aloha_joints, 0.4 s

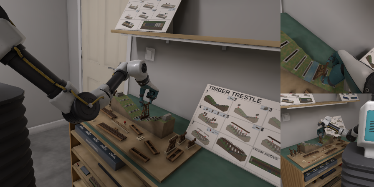R joints 26 32 87 17 -79 22, 542 -472 132, 0 0 -100, 90 -43 0, 32, tips 14 14 124, 15 79 125, 6 45 63, -10 43 56, -22 42 51. Torso joints 410. Base. Camera -255 -702 462, 90 30 -32, 35 -93 9
[0.449, 0.552, 1.526, 0.290, -1.375, 0.390, 0.34, 0.014, 0.014, 0.124, 0.015, 0.079, 0.125, 0.006, 0.045, 0.063, -0.010, 0.043, 0.056, -0.022, 0.042, 0.051, 0.410, 0.000, 0.000, 0.000]

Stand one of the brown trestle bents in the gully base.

[0.442, 0.549, 1.520, 0.289, -1.364, 0.391, 0.18, 0.015, 0.030, 0.122, 0.016, 0.063, 0.123, 0.006, 0.045, 0.063, -0.010, 0.043, 0.055, -0.021, 0.041, 0.052, 0.410, 0.000, 0.000, 0.000]
